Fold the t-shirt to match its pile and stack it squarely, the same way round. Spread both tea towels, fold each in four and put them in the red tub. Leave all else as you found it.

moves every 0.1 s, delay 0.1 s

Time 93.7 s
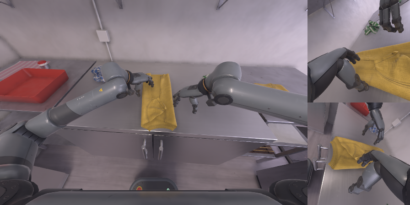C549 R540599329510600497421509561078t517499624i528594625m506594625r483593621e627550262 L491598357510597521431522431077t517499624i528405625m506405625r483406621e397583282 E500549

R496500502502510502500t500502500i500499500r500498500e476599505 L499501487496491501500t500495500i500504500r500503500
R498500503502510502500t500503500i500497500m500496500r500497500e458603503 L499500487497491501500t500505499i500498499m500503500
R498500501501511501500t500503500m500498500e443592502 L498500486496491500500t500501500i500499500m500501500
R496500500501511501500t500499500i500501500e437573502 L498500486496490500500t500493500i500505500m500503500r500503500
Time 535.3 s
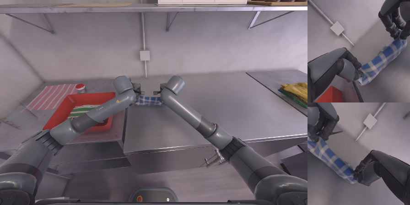C546 R518613375498599514486486598000t517534623i524550625m506551624r487548621e582604285 L478613374502599514484514402000t517464624i524448625m506450626r487452621e407592285 E500546

R499467504506500500500 L497467505505500499500
R498466502506500501500 L496466504505500500500
R498466502505501501500 L496466502505500500500
R497467501505501501500 L496466502505500499500
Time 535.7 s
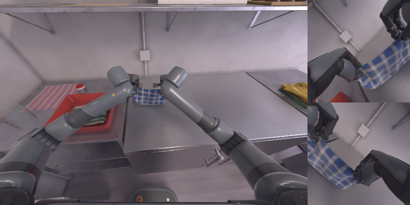C546 R517599377497598522486478597000t517534623i524550625m506551624r487548621e581601289 L477599377504598522484522404000t517464624i524448625m506450626r487452621e406588286 E500546

R496468501505500500500 L495467502505500499500e494487503
R496470501504500500500 L494469501505500500500
R496472500504500501500 L495472500504500500500
R497475500504500501500 L495475500503500499500
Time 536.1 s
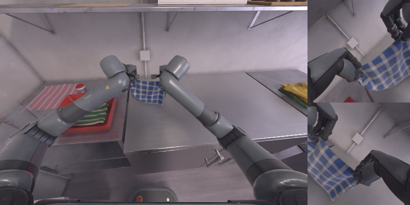C546 R515585378496596528487471595000t517534623i524550625m506551624r487548621e579597293 L475585378505596529484529406000t517464624i524448625m506450626r487452621e404583288 E500546

R498478500504500500500 L496478500503501499500
R498481499503500500500 L497482500503501500500
R498488499 L497488500502500500500
hold
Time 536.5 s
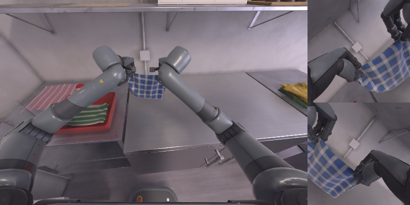C546 R514576378495594534488466593000t517534623i524550625m506551624r487548621e577593296 L473575378506594533484534407000t517464624i524448625m506450626r487452621e403581289 E500546

hold
L500500500
hold
hold
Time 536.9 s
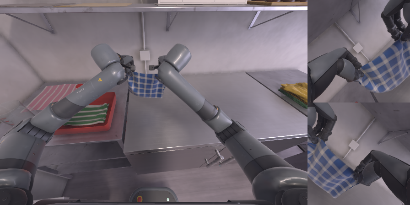C546 R513574378495594534488466593000t517534623i524550625m506551625r487548621e577593297 L473574378506594534484534407000t517464624i524448625m506450626r487452621e403580289 E500546

hold
hold
R501500500
hold
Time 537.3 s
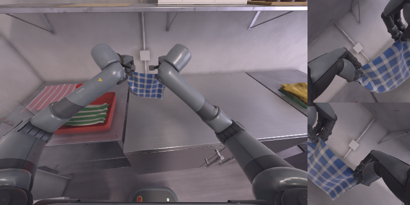C546 R513574378495594534488466593000t517534623i524550625m506551625r487548621e577593297 L473574378506594534484534407000t517464624i524448625m506450626r487452621e403580289 E500546

hold
hold
hold
hold
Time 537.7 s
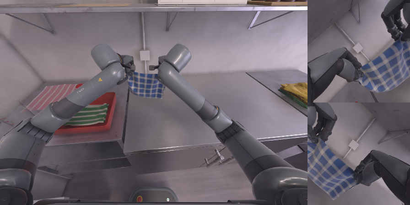C546 R514574378495594534488466593000t517534623i524550625m506551625r487548621e577593297 L473574378506594534484534407000t517464624i524448625m506450626r487452621e403580289 E500546

hold
hold
hold
hold
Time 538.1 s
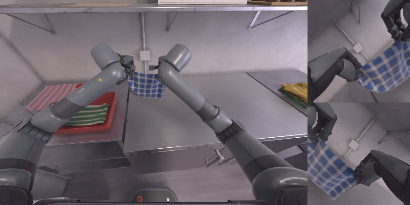C546 R514574378495594534488466593000t517534623i524550625m506551625r487548621e577593297 L473574378506594534484534407000t517464624i524448625m506450626r487452621e403580289 E500546

hold
hold
R498497500500501500500 L497497502500501500500
R495493501500502500500e497493506 L494493504500502500500
R492490502500503500500 L491490506500503500500
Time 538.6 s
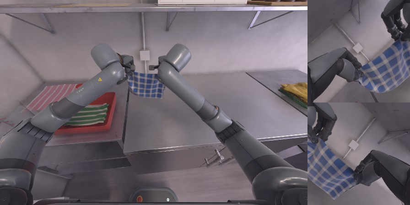C546 R513574378495594534488466593000t517534623i524550625m506551625r487548621e577593297 L473574378506594533483534407000t517464624i524448625m506450626r487452621e402580289 E500546

R491488502500504500500 L490488507500503500500
R491488502500504500500 L490487507500503500500
R492488502500503500500 L490487507501503500500
R493489501500503500500 L491489506501503500500
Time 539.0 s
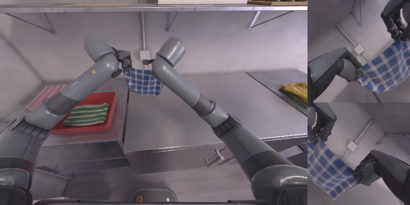C546 R510569379497594534493466594000t517534623i524550625m506551625r487548621e573588301 L469569381508594533479534408000t517464624i524448625m506450626r487452621e401577289 E500546

R494491501 L493491505500503500500
R497495500501501500500 L496494503
L498498501
hold
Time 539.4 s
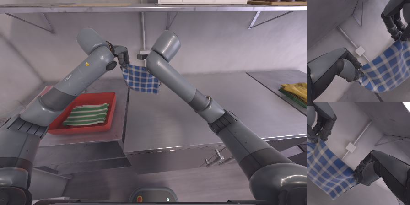C546 R507566379498594534496466594000t517534623i524550625m506551625r487548621e570585303 L467565383509594533476534409000t517464624i524448625m506450626r487452621e401575289 E500546

hold
hold
B500500501
B500500509
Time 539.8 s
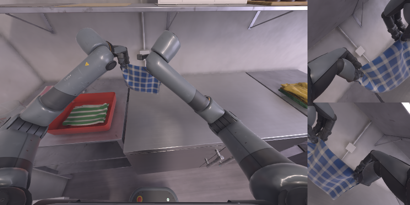C546 R507566379498594535496465594000t517534623i524550625m506551625r487548621e569586303 L467565383509594533476534409000t517464624i524448625m506450626r487452621e401575289 E500546

R501500500 B500500523
R499500500 L498500500 B500500541
B500500555
R496499499 L495500499 B500500564
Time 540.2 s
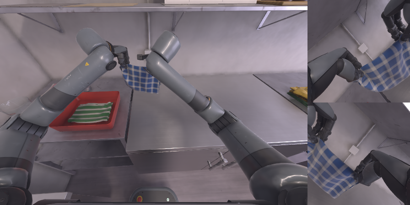C546 R506566379498594534496466594000t517534623i524550625m506551625r487548621e569586303 L466565383508594533476534409000t517464624i524448625m506450626r487452621e400575289 E500546

B500500569
L499499499 B500500570
B500500567
B500500559
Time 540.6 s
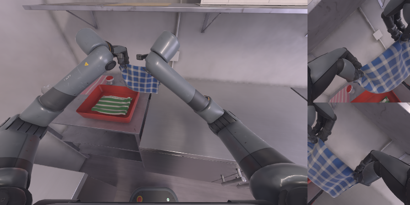C546 R506566379498594534496466594000t517534623i524550625m506551625r487548621e569585303 L466565383509594533476534409000t517464624i524448625m506450626r487452621e401575289 E500546

B500500549
B500500535
R503500500 L502500500 B500500518
R504500500500500500500
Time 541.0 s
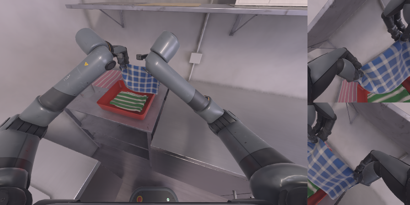C546 R506566379498594534496465594000t517534623i524550625m506551625r487548621e569585304 L466565383509594533476534409000t517464624i524448625m506450626r487452621e400575288 E500546

R505500500 L503499501
L502499501
L500500500
hold
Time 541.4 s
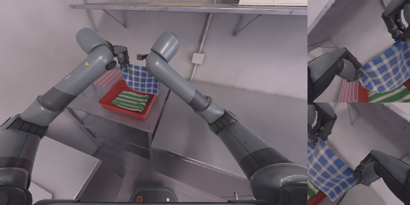C546 R507566379498594534496466594000t517534623i524550625m506551625r487548621e569586303 L466565383509594533476534409000t517464624i524448625m506450626r487452621e400575289 E500546

hold
hold
hold
R500500500
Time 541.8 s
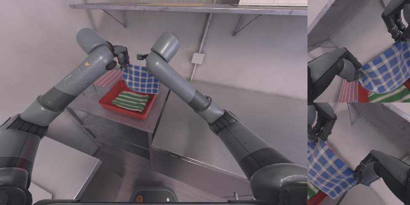C546 R507566379499594534496466594000t517534623i524550625m506551625r487548621e570586303 L467565383509594533476534409000t517464624i524448625m506450626r487452621e401575289 E500546

hold
hold
hold
hold
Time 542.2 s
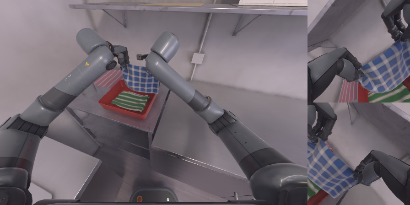C546 R507566379499594534496466594000t517534623i524550625m506551625r487548621e569585303 L467565383509594533476534409000t517464624i524448625m506450626r487452621e401575289 E500546

hold
hold
hold
hold
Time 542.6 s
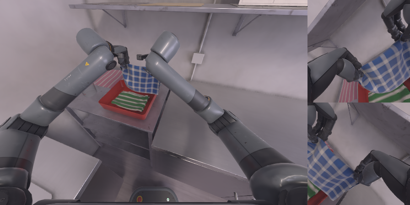C546 R507566379498594534496466594000t517534623i524550625m506551625r487548621e569586303 L467565383509594533476534409000t517464624i524448625m506450626r487452621e401575289 E500546

hold
hold
R502499499 L501500500
hold
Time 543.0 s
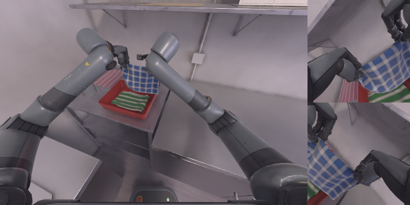C546 R507566379498594534496466594000t517534623i524550625m506551625r487548621e569586303 L467565383509594533476534409000t517464624i524448625m506450626r487452621e401575289 E500546

R501500500
hold
hold
hold
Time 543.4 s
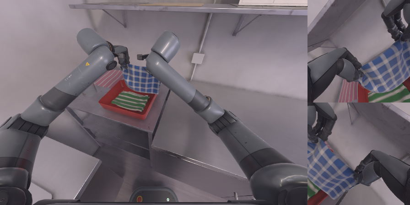C546 R507566379498594534496465594000t517534623i524550625m506551625r487548621e569586303 L467565383509594533476534409000t517464624i524448625m506450626r487452621e401575290 E500546

R499500500 L499499499
hold
R500499499 L499500500
hold
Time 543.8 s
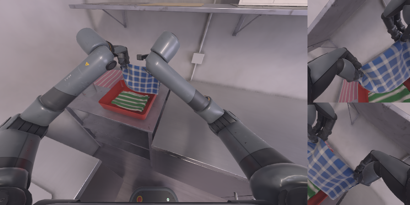C546 R507566379499594534496466594000t517534623i524550625m506551625r487548621e569586303 L467565383509594533476534409000t517464624i524448625m506450626r487452621e401575289 E500546

hold
hold
hold
hold
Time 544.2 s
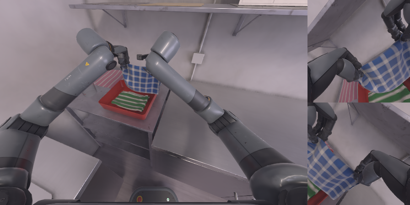C546 R507566379498594534496466594000t517534623i524550625m506551625r487548621e569586303 L467565383509594533476534409000t517464624i524448625m506450626r487452621e401575289 E500546

hold
hold
R494500504500501500500 L494499506500501500500
R488500508500503500500 L488500513500503500500
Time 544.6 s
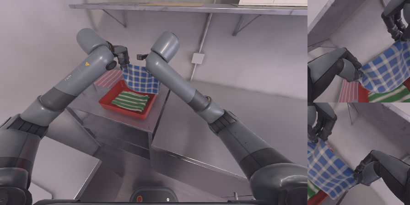C546 R507566379498594534496466594000t517534623i524550625m506551625r487548621e569586303 L467565383509594533476534409000t517464624i524448625m506450626r487452621e401575289 E500546

R484500511500504500500 L483500518501504500500
R482501513501504500500 L481501520501504500500
R482501514501504500500 L481500521501504500500
R483501515501505500500 L482500522501504500500
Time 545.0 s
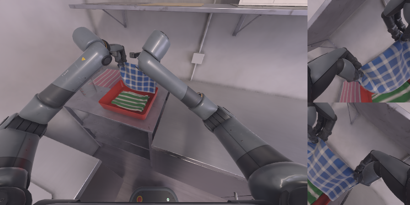C546 R500566384500594535501465594000t517534623i524550625m506551625r487548621e563582305 L461566390511594533471534411000t517464624i524448625m506450626r487452621e401574290 E500546

R484501516501505500500 L483502523501505500500
R484502516501505500500 L483503524501506500500
R486504516501506500500e487483506 L485503525501506500500
R489504517501506500500e491480506 L487504524501506500500
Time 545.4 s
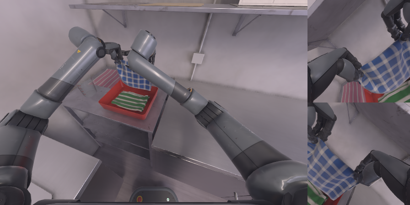C546 R494566390503594535507465593000t517534623i524550625m506551625r487548621e554577308 L455566399513594533465535413000t517464624i524448625m506450626r487452621e402572292 E500546

R493506517501505500500e491485504 L490506523501505500500
R495509516502504500500e493489503 L493509522502503499500
R497515515503503500500e498492503 L494516519503502499500
R499519514503503500500e500498500 L496520517503502499500
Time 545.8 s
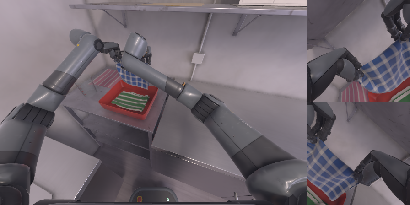C546 R488569398506593536515463592000t517534623i524550625m506551625r487548621e550570310 L450569410517593533458537417000t517464624i524448625m506450626r487452621e406569296 E500546

R502522511 L497522512
R502521506501501500500 L498521507502501500500
R502520503501500499500 L498520504
R502519502501500499500 L498518502
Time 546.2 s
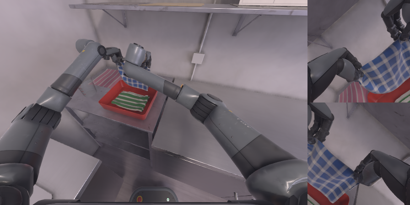C546 R488577402507592539518461590000t517534623i524550625m506551625r487548621e550571309 L450577415519592534457539419000t517464624i524448625m506450626r487452621e409572297 E500546

R502517501501500500500 L498516501
R502515500 L498514501
R502509500 L498508501
L498503500501499500500
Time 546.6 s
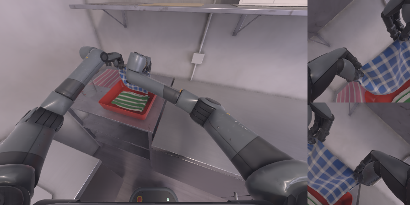C546 R488585403508591540518459590000t517534623i524550625m506551625r487548621e550574308 L450585416519592535456540419000t517464624i524448625m506450626r487452621e410575296 E500546

hold
hold
hold
hold
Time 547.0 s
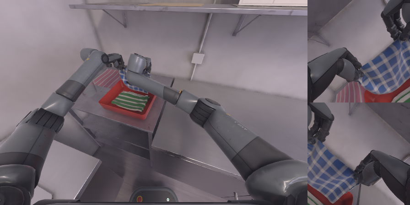C546 R488586404508591540518459590000t517534623i524550625m506551625r487548621e550575308 L450586416520591536457541419000t517464624i524448625m506450626r487452621e410576296 E500546

hold
hold
R502500499
hold
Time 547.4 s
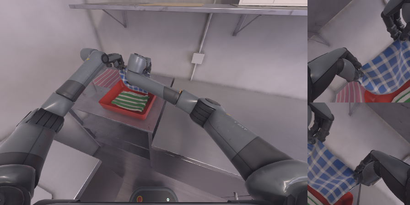C546 R488586404508591540518459590000t517534623i524550625m506551625r487548621e550575308 L450586416519591536457541419000t517464624i524448625m506450626r487452621e410576296 E500546

hold
hold
hold
hold
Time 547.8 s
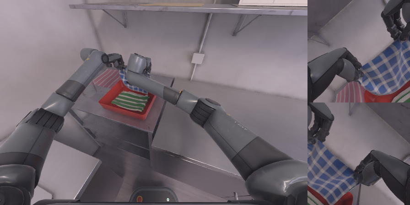C546 R488586403507591540518459590000t517534623i524550625m506551625r487548621e550575308 L450586416520591536457541419000t517464624i524448625m506450626r487452621e410576296 E500546

hold
hold
hold
hold
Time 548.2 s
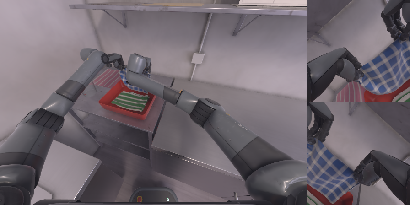C546 R488586403507591540518459590000t517534623i524550625m506551625r487548621e550575308 L450586416520591536457541419000t517464624i524448625m506450626r487452621e410576296 E500546

hold
hold
R502505499 L498503500
R502509499 L498508500
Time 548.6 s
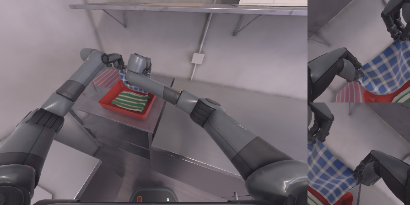C546 R488586403507591540518459590000t517534623i524550625m506551625r487548621e550575308 L450586416520591536457541419000t517464624i524448625m506450626r487452621e410576296 E500546

R502511499 L498511499
R501511498 L497511498
R500511495499500500500 L496510495499500501500
R499511491498500500500 L495510492
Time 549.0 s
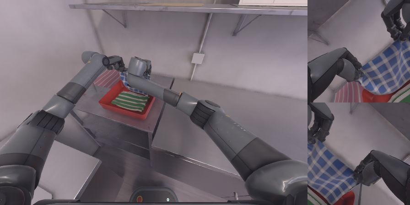C546 R488590403508591540518459590000t517534623i524550625m506551625r487548621e550577307 L450590416520591536457541419000t517464624i524448625m506450626r487452621e409578295 E500546

R497511486497500500500 L494510487498500502500
R496511483497500500500 L492510483498500502500
R495511481497500501500e504507498 L492511482497500502500
R495513481496500501500 L492512482497500502500
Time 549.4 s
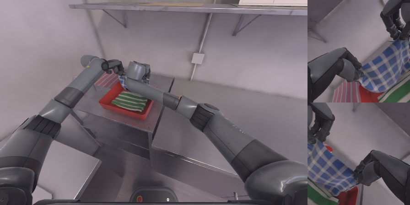C546 R486594399507592538518462591000t517534623i524550625m506551625r487548621e551580306 L449594411518593533456538419000t517464624i524448625m506450626r487452621e406581291 E500546

R496514482496500500500 L493512482497500502500
R496515481496500500500 L492513482496500502500
R495515481495500501500 L492514482496500502500
R495516482494501501500 L492516482496500502500
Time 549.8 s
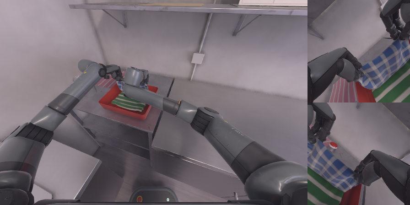C546 R484599391506594533518466592000t517534623i524550625m506551625r487548621e552584305 L446599403516594529455533417000t517464624i524448625m506450626r487452621e401583286 E500546

R496516482495500501500 L493516483495500503500
R496516483495500501500 L493516484495500503500
R497517484494500501500 L494516485495500503500
R497517485494500501500 L494516486495500503500
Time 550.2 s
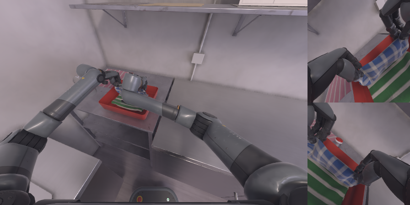C546 R481607382504597526519474595000t517534623i524550625m506551624r487548621e551588302 L443607395512597522454525415000t517464624i524448625m506450626r487452621e398585281 E500546

R497516487495500501500 L494515487496500503500
R497514488495500500500 L494515488496500503500
R498514489495500500500 L495513490496500502500
R498514490495500501500e501504498 L495512491496500502500
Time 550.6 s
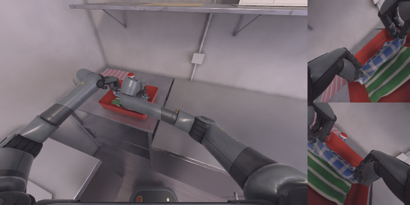C546 R479613376503598518519482596000t517534623i524550625m506551624r487548621e550591300 L441614389508598516453518413000t517464624i524448625m506450626r487452621e395586277 E500546

R499512492496500501500 L496511492496500502500
R500509494497500500500 L497509494497500502500
R500506495498500500500 L497505497
L498502499
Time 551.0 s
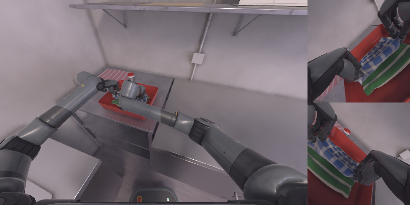C546 R478618373502599513519487597000t517534623i524550625m506551624r487548621e550593299 L440618386506599511453512413000t517464624i524448625m506450626r487452621e395586276 E500546

hold
hold
R501504498499500500500 L498502498
R500507495498500500500 L497505495499500501500
R500509493498500500500 L496508494
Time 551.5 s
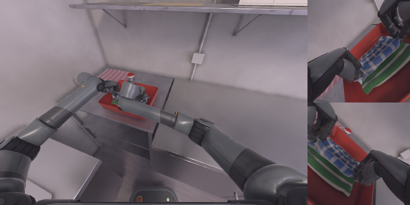C546 R477619372502599512519488597000t517534623i524550625m506551624r487548621e550593299 L440619385506599510453512413000t517464624i524448625m506450626r487452621e394586275 E500546

R499509493498500500500 L496509493499500501500e496498495
R499510493498500500500 L496510493498500502500
R499511493498500500500 L496510494
R500511494498500500500 L497510495498500501500
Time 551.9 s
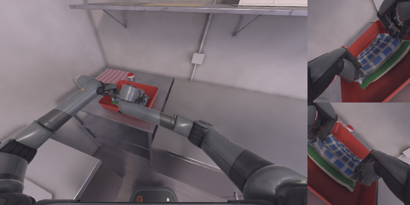C546 R476623369502600509519491598000t517534623i524550625m506551624r487548621e550595298 L439623382504600508453509412000t517464624i524448625m506450626r487452621e393587273 E500546

R500510495498500501500 L497509495498500501500
R500508496498500501500 L497508496
R501506497 L498506497499500501500
R501504498
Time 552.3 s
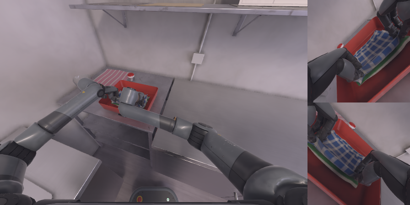C546 R475627367501600507519493598000t517534623i524550625m506551624r487548621e549597296 L438627380504600506452507412000t517464624i524448625m506450626r487452621e393587272 E500546

L499501500
hold
R502501499
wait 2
R502504499498500500500 L499503500499499501500
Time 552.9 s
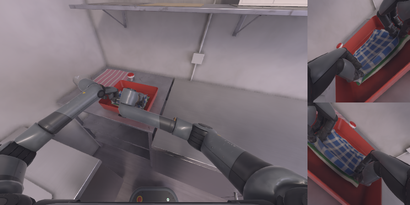C546 R475628367501600507519493598000t517534623i524550625m506551624r487548621e549597296 L438628380503600505452506412000t517464624i524448625m506450626r487452621e393588272 E500546

R502507499 L498506500
R501508500498500500500 L498507500498500501500
R501507500498500500500t504534485m500490495 L498507500498500502500t505464483i498521490m500513493
Rt503524491i499488494m500497497r499506500 Lt503475489i499512494m500505495r499494500
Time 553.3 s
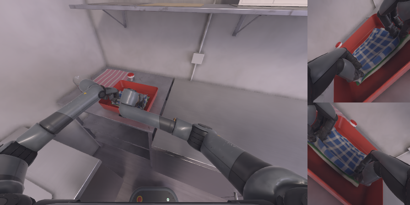C546 R475630367500600504519496598000t517534623i524550625m506551624r487548621e549598296 L438630379502600504453504412000t517464624i524448625m506450626r487452621e393588273 E500546

R502502499t501504498i501508501m500510500r499513501 L499502500t501496497i501494499m500489500r499488500
Rt500489500i502518500m500513499r498521500 Lt500511500i502483500m500483499r498479500
Rt499486500i502519500m500518500r499515500 Lt500515500i502482500r499485500
Rt499485501i502516499r499508499 Lt499516501i501484500m500487499
